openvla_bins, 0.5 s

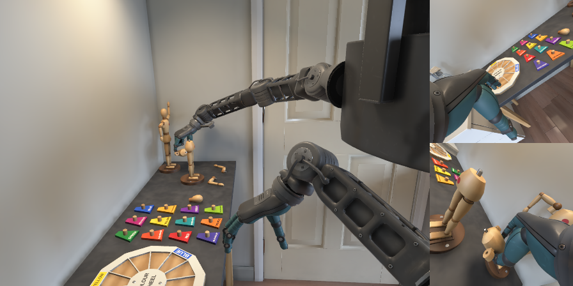R -166 43 1360, -19 94 28, -84 -1 -55, 23, tips 15 20 124, 15 71 125, 7 44 63, -10 42 56. L 91 219 611, 5 95 31, 99 0 -16, 96, tips 15 12 123, 21 -106 124, 4 -106 125, -13 -107 122. Camera 524, -5 -96 -28

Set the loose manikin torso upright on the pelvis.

129 102 110 73 172 139 20 128 128 128 128 128 128 128 128 128 128 128 128 128 128 128 128 128 128 255 128 128 128 128 128 128 128 128 128 128 128 128
